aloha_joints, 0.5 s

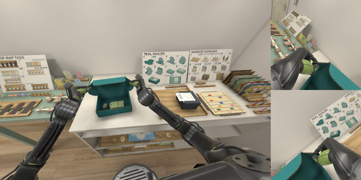R joints 31 22 -38 116 -11 -72 122, 581 -96 1020, 71 58 -39, 63 -78 0, 0, tips 14 41 123, 17 52 126, 6 45 63, -10 43 56, -22 42 51. L joints 25 32 -27 118 0 -63 116, 585 176 1020, 71 -59 -39, -64 -77 0, 0, tips 14 -44 123, 16 -55 126, 7 -45 63, -10 -42 56, -22 -42 51. Torso joints 431. Base. Camera 103 -18 1405, 71 -16 -69, -22 -98 0
[0.440, 0.556, -0.469, 2.057, -0.002, -1.108, 2.030, 0.00, 0.014, -0.044, 0.123, 0.016, -0.055, 0.126, 0.007, -0.045, 0.063, -0.010, -0.042, 0.056, -0.022, -0.042, 0.051, 0.538, 0.392, -0.667, 2.030, -0.194, -1.257, 2.123, 0.00, 0.014, 0.041, 0.123, 0.017, 0.052, 0.126, 0.006, 0.045, 0.063, -0.010, 0.043, 0.056, -0.022, 0.042, 0.051, 0.431, 0.000, 0.000, 0.000]

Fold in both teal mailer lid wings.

[0.460, 0.298, -0.596, 2.051, -0.436, -1.441, 2.154, 0.00, 0.022, -0.077, 0.103, 0.025, -0.016, 0.100, 0.007, -0.045, 0.063, -0.010, -0.042, 0.056, -0.021, -0.041, 0.052, 0.573, 0.156, -0.811, 1.936, -0.571, -1.573, 2.272, 0.00, 0.022, 0.075, 0.104, 0.026, 0.012, 0.099, 0.007, 0.045, 0.062, -0.011, 0.042, 0.056, -0.021, 0.041, 0.051, 0.431, 0.000, 0.000, 0.000]
